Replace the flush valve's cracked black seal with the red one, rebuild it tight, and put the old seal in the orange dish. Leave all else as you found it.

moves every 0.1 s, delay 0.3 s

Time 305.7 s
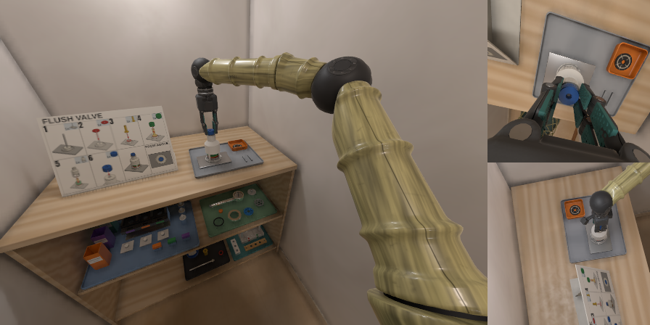C533 R462569426500600500599500517031e553512348

R499500501501554500500
R499500501501554500500
R499500501501553500500e487484487
R499500501501553500500
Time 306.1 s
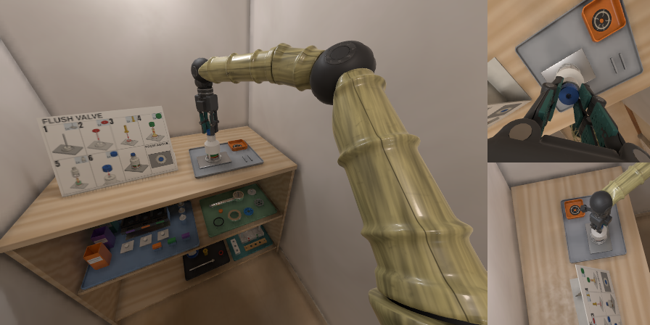C533 R462569426500600500581500442031e549506344

R499500501501554500500
R499500501501554500500
R499500500501554500500
R500500500501542500500
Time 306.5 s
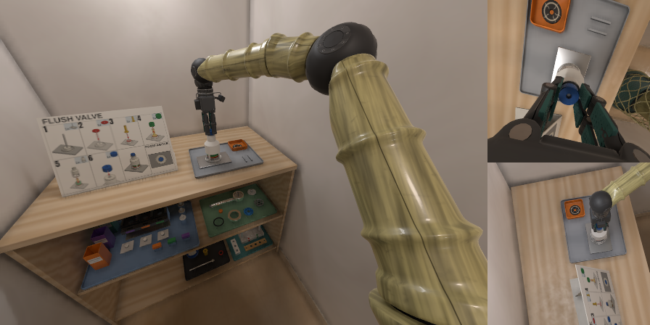C533 R462569426500600499515499401031e544500339

R500500500501520500500
hold
hold
R499499500500500500512
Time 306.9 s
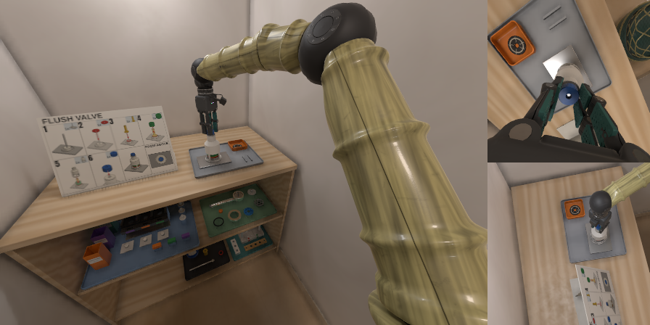C533 R462569426500600500450500413031e540497336

R499499500500499500500
R500499500501496499500
R500499500501491499500
R500499500500474500500
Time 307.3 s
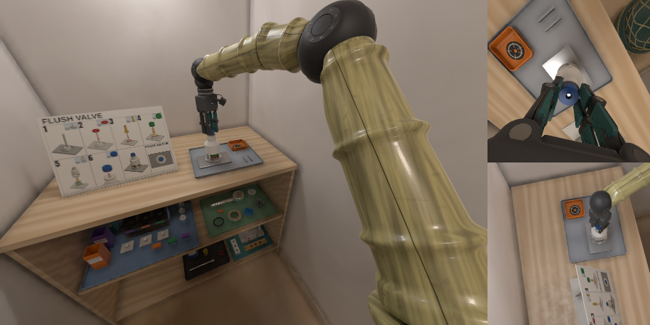C533 R461569426500600499449499414034e539497336

R500500500500457500500e512508509
R501500501500449500500
R499500499500447500500
R500501500500447500500
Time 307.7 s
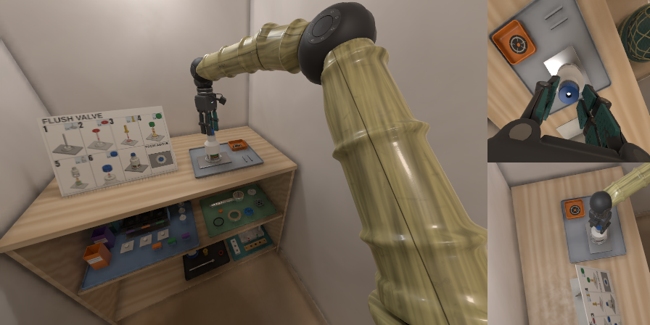C533 R462568426500600500475500403043e542499338

R500501500500447500500
R500500500500447500500
R499499500500447500500
R500500500500447499500
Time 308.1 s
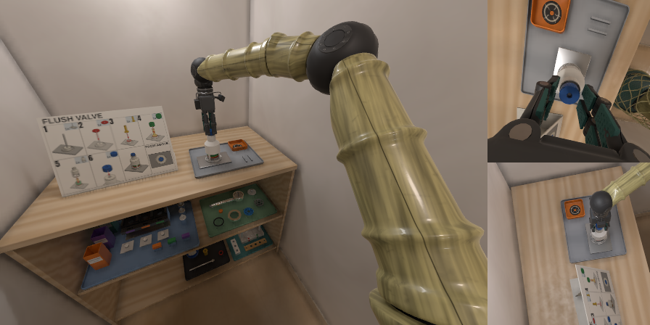C533 R462569426500600500551500414043e548504343

R500500500500447499500
R499501499499447500500e506512508
R500500500499447500500
R500500500500448500500
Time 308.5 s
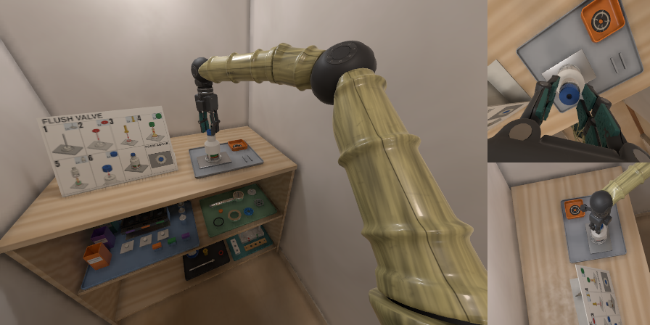C533 R462568426500600501594500467043e552509346

R500500500500447500500
R499501500500447500500
R499500500500447500500
R500500499500447500500
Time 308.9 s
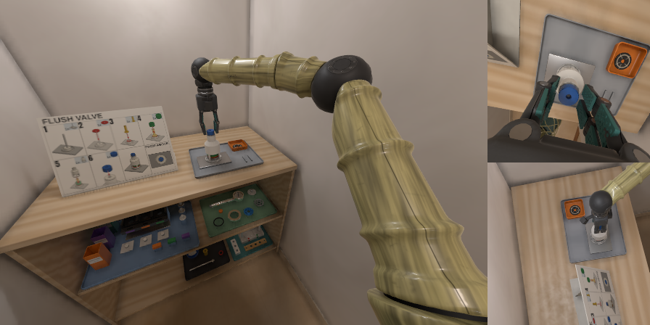C533 R462569426500600500590500543043e555514349

R500500500500447499500
R500500500500447499500
R499500500500447500500
R500500499500447500500
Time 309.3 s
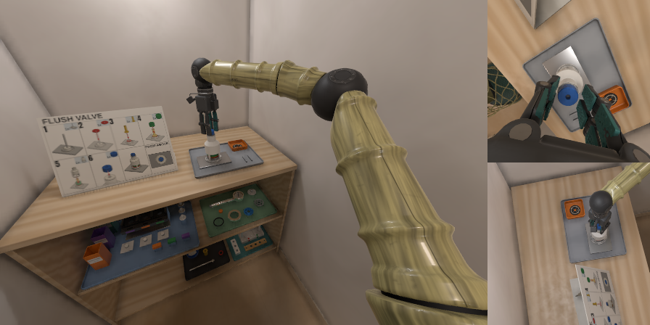C533 R462569426500600500522500597043e557522353

R500500500500447500500
R499500500500447499500
R500500499500447499500
R500500500500447500500
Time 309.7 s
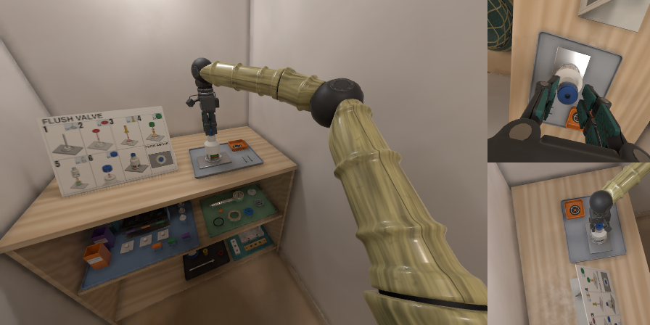C533 R462569426500600500447500585043e558527356

R500500500500447500500
R500501500500447499500
R499500500500447499500
R500499500500448499500
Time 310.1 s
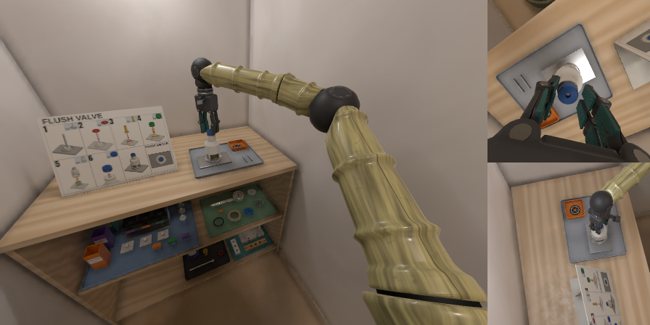C533 R462569427499600500402499521043e559531358

R500500499500451500500
R500501500500469500500
R500500500500489500500
hold
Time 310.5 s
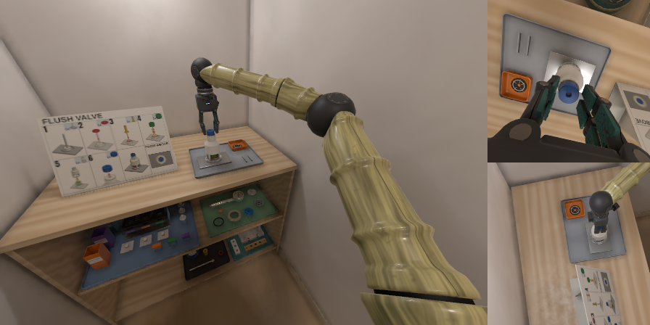C533 R462569427500600500416500446043e559535359

hold
R500500500500500500484
hold
hold
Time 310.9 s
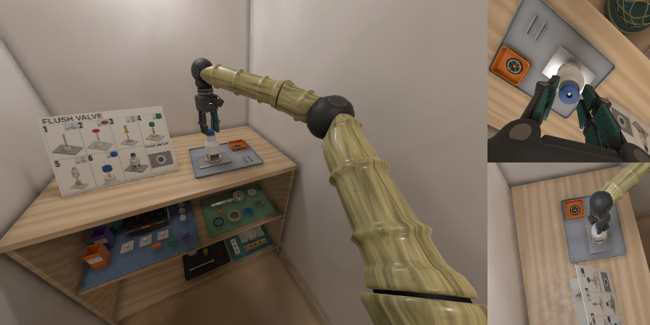C533 R462569427500600500427500431043e559535359

R500499500
R500499500500504500500
R500500500500521500491
R500500500500540500500e499490496
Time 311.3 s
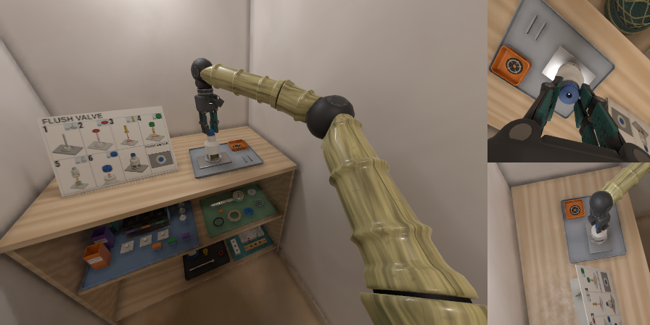C533 R462569427500600500427500431032e559535359

R499501500500550500500e497478491
R499501499500553500500
R499501499500554500500
R499501499500553500500
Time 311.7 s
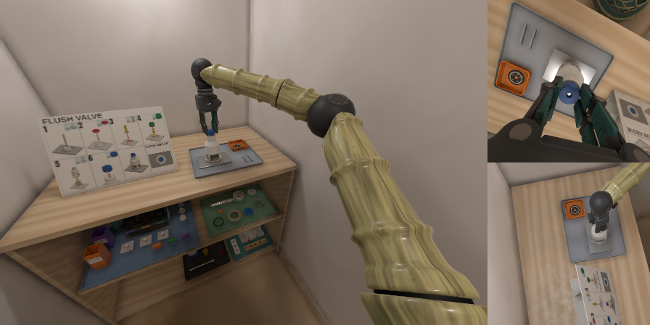C533 R462569427500600500406500465032e558530357

R499501499500554500500
R498501499500554500500e497487493
R498501500500553501500
R498501500501553500500
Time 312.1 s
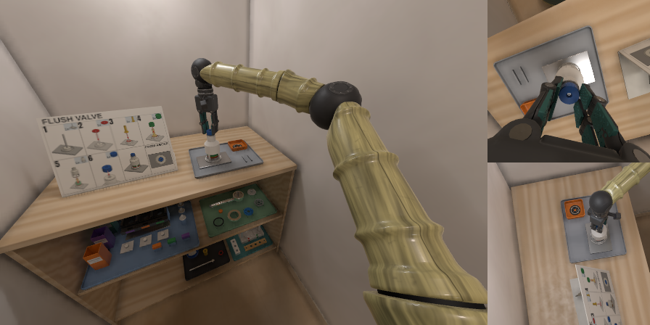C533 R462569427500600500410500543032e558525355

R498501500501554500500
R498501500501553501500
R497501501501551501500
R497501501501548501500
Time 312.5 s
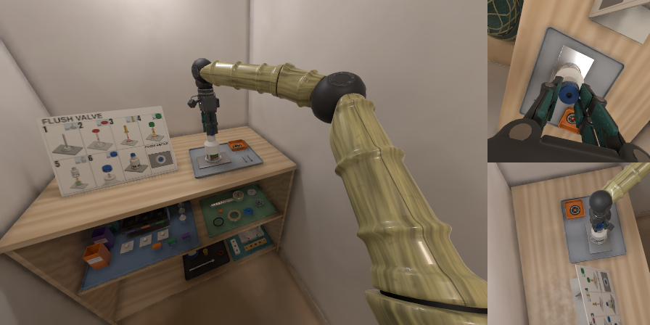C533 R462569426501600500468501595032e556519352

R497501501501548500500
R498501501501551500500
R498501501501553500500
R498501501501554500500
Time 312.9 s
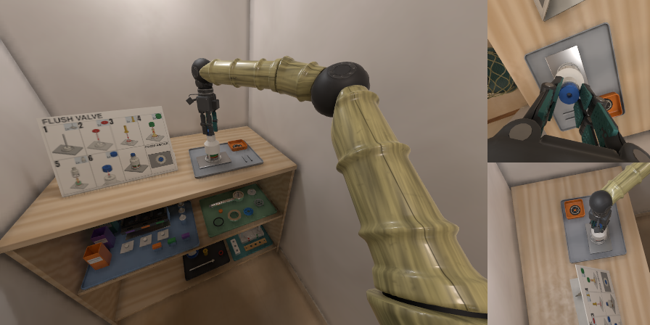C533 R462569426500600499541501591032e554515350

R498501501501554500500
R499501502501553500500
R499501502501553500500
R499501502501553500500
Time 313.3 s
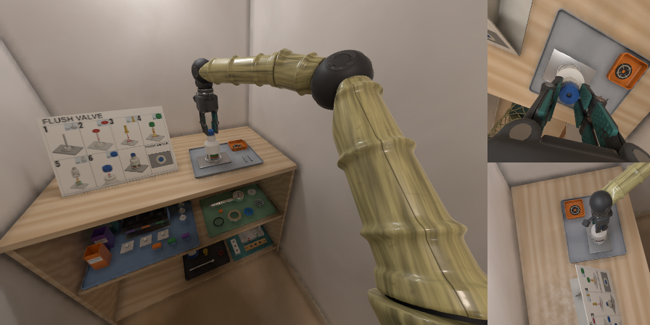C533 R462569426500600499594500535032e552509347

R500500501501554500500
R500500501501554500500
R500500502501554500500
R500500502501553500500
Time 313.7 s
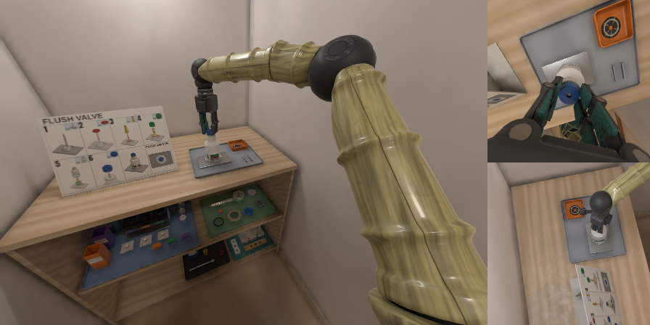C533 R461569426500600499590500457032e548504343

R501500501501553499500e483486486
R501500501501553499500
R501500500500554499500
R501500500500554499500
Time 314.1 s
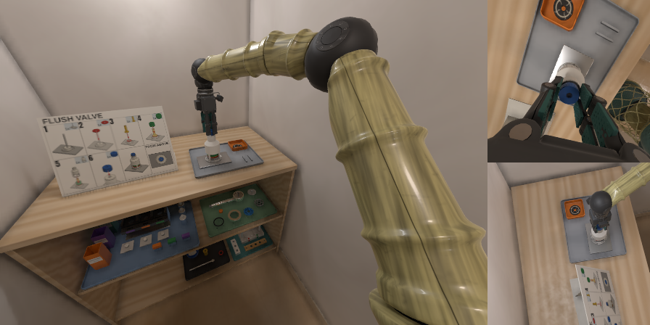C533 R461569426499600500532500405032e542499338

R501500500500540499500
R501500500500518499500
hold
hold
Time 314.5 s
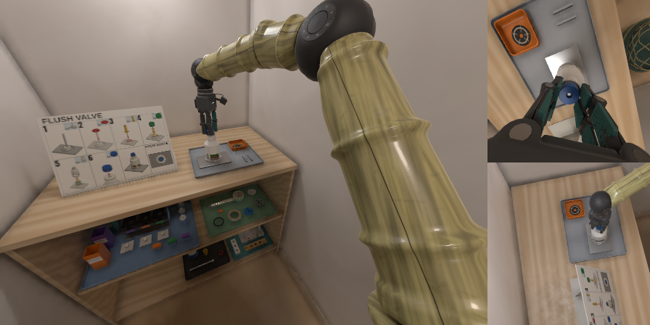C533 R461569426500600500456500410032e535494333

R501499499500499500511
R500499499500498500500e504501502
R500499499500495499500e506503504
R499500500500490499500
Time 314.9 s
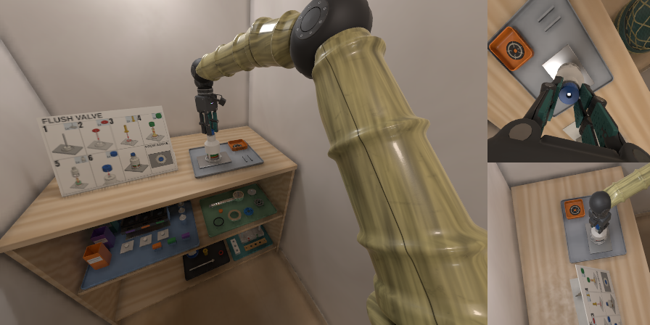C533 R461569426500600500449500414032e535494333

R499500500500474500500e513508509
R500499500500457500500e525517518
R501500500500448500500
R500501501500447500500
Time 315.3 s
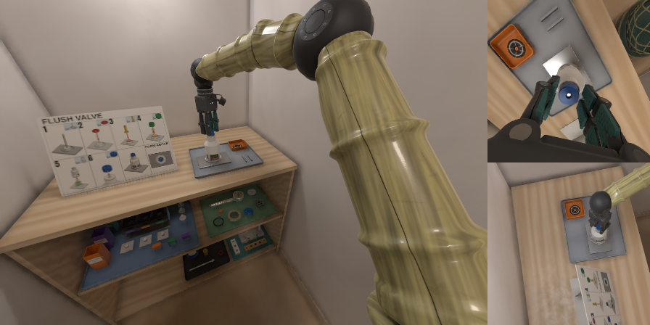C533 R461569426500600500460500408043e539496335

R498500499500447500500
R499500499500446500500
R501500500500447500500
R500500500500447500500
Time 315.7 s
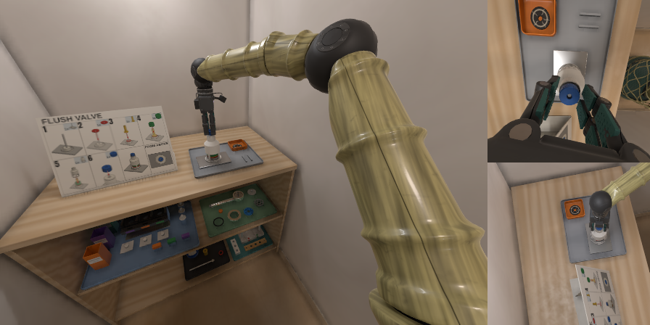C533 R461569426500600500534500406043e547503342

R499500500500447499500
R500501500500446499500
R500501500499447500500
R500500500499447500500
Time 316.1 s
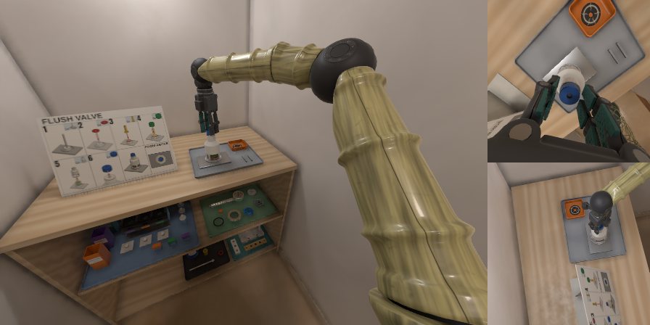C533 R461569426500600501591500459043e552510347

R500500500500449500500e504508505
R499500500500452500500
R499499499500452500500
R500500500500449500500
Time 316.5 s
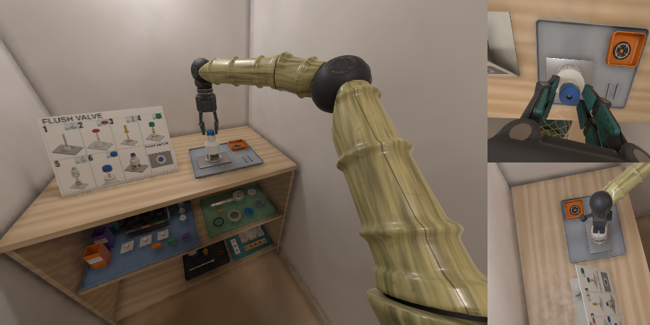C533 R461569426500600500593500536043e555515350

R500501500500447500500
R500500500500447500500
R500500500500447499500
R500500500500447499500
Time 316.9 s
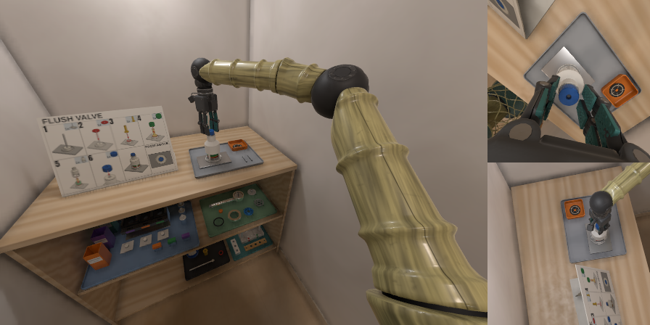C533 R461569426500600500544500590043e556520353

R499500499500446500500
R500500499500446500500
R500500500500447499500
R499500500500447499500
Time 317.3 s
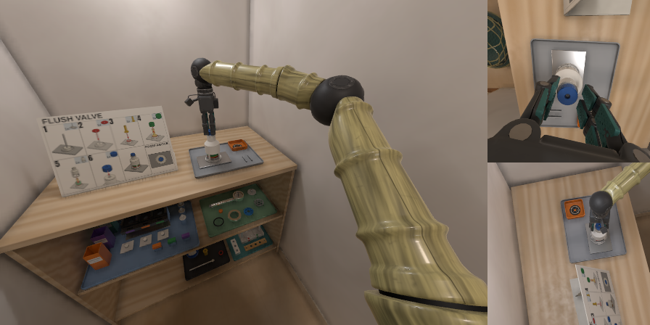C533 R461569427500600500467500594043e558525355

R499500500500447500500
R500500500500447500500
R500500500500447499500
R499500500500447499500
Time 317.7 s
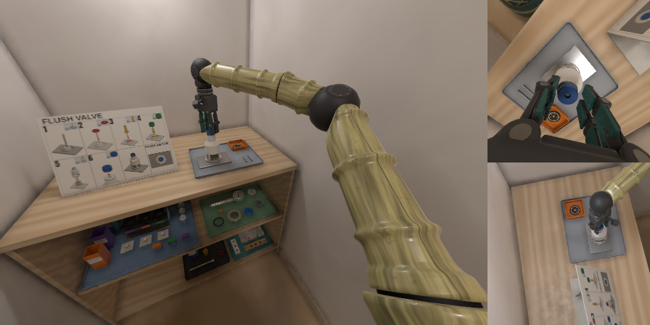C533 R461569426500600500414500551043e558529357

R500500500500462500500
R501500499500484500500
hold
hold
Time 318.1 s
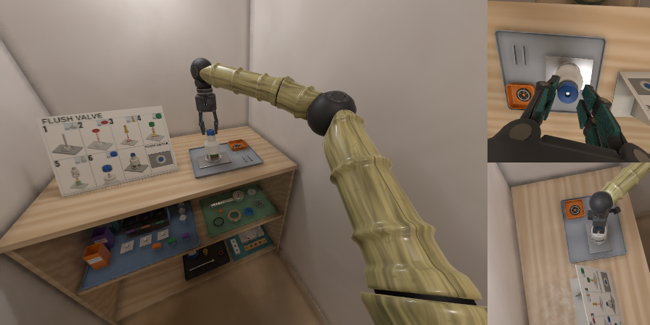C533 R461569427500600500406500467043e559533359

R499500500500500500480
hold
R500500500
hold
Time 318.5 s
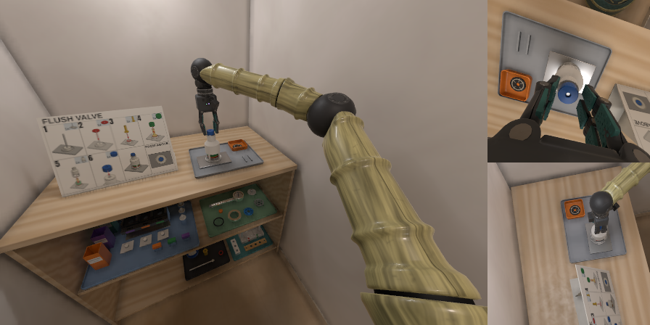C533 R461569426500600500408500461043e559533359

R499500499500501500500
R499500499500516500500e498489496
R499501499500537500500
R499501499500549500500
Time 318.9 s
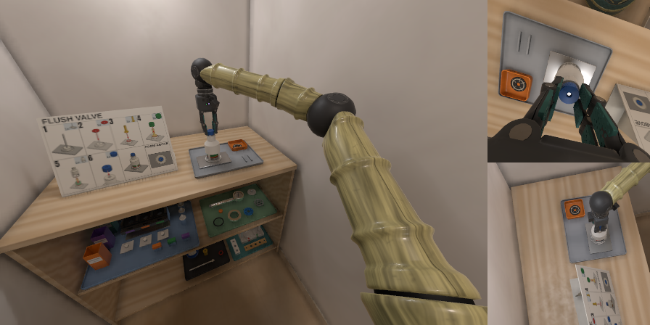C533 R462569427500600500408500461031e559533359

R498501500500552500500
R498502499500553501500
R498502499500553501500
R498502500500554501500e497487494
